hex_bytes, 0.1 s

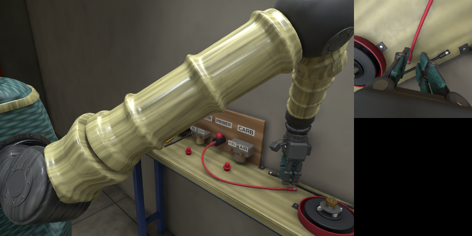R 380 513 744, -1 100 0, 10 0 99, 26. Camera 565, -1 36 93, 100 2 0

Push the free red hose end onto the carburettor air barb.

8147EA83D8008017C7C50
